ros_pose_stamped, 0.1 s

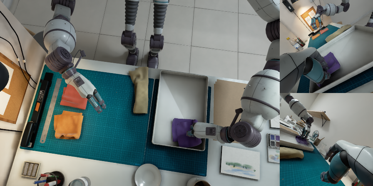R 667 -135 118, 36 37 -86, 59 62 51, 50, tips 21 23 153, 30 93 155, 6 93 155. L 725 341 42, 0 -3 -100, -3 100 -3, 0, tips 23 -49 152, 29 -70 155, 6 -69 154. Base. Camera 871 78 1038, -29 -3 -96, -14 99 1
right_pose: {position: {x: 0.6672, y: -0.1352, z: 0.1179}, orientation: {x: 0.356, y: 0.895, z: 0.247, w: 0.103}}
right_gripper: {position: 0.0501}
right_thumb: {thumb_x: 0.0209, thumb_y: 0.0227, thumb_z: 0.1533}
right_index: {index_x: 0.0301, index_y: 0.0932, index_z: 0.1549}
right_middle: {middle_x: 0.0056, middle_y: 0.0933, middle_z: 0.1548}
left_pose: {position: {x: 0.7249, y: 0.3406, z: 0.0425}, orientation: {x: -0.017, y: 1.000, z: -0.016, w: 0.000}}
left_gripper: {position: 0.0000}
left_thumb: {thumb_x: 0.0228, thumb_y: -0.0488, thumb_z: 0.1522}
left_index: {index_x: 0.0291, index_y: -0.0698, index_z: 0.1548}
left_middle: {middle_x: 0.0058, middle_y: -0.0686, middle_z: 0.1541}
base: {forward: 0.0000, left: 0.0000, turn_left: 0.000}

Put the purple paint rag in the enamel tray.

right_pose: {position: {x: 0.6673, y: -0.1351, z: 0.1178}, orientation: {x: 0.356, y: 0.895, z: 0.247, w: 0.103}}
right_gripper: {position: 0.0503}
right_thumb: {thumb_x: 0.0211, thumb_y: 0.0222, thumb_z: 0.1533}
right_index: {index_x: 0.0302, index_y: 0.0932, index_z: 0.1548}
right_middle: {middle_x: 0.0057, middle_y: 0.0933, middle_z: 0.1549}
left_pose: {position: {x: 0.7248, y: 0.3428, z: 0.0371}, orientation: {x: -0.018, y: 1.000, z: 0.020, w: 0.000}}
left_thumb: {thumb_x: 0.0229, thumb_y: -0.0633, thumb_z: 0.1470}
left_index: {index_x: 0.0290, index_y: -0.0581, index_z: 0.1505}
left_middle: {middle_x: 0.0060, middle_y: -0.0637, middle_z: 0.1521}
base: {forward: 0.0001, left: 0.0000, turn_left: 0.000}
